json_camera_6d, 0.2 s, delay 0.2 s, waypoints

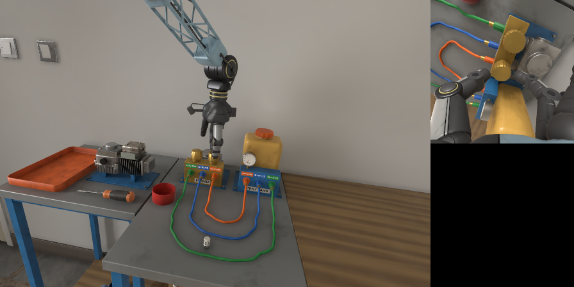R -4 17 820, -8 93 35, -13 -36 92, 44, tips 0 -35 176, 30 124 157, 0 33 178, -30 125 157. Camera 457, 8 -93 -35
{"arm": {"position": [-0.004, 0.017, 0.820], "rotation": [-0.988, -0.026, -0.154, -0.134, -0.360, 0.923], "gripper": 0.044, "thumb": [0.000, -0.035, 0.176], "index": [0.030, 0.124, 0.157], "middle": [0.000, 0.033, 0.178], "ring": [-0.030, 0.125, 0.157]}}

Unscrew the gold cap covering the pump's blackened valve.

{"arm": {"position": [-0.004, 0.024, 0.823], "rotation": [-0.858, -0.239, 0.454, 0.508, -0.264, 0.820], "gripper": 0.044, "thumb": [0.000, -0.034, 0.175], "index": [0.030, 0.124, 0.158], "middle": [0.000, 0.033, 0.178], "ring": [-0.030, 0.124, 0.157]}}
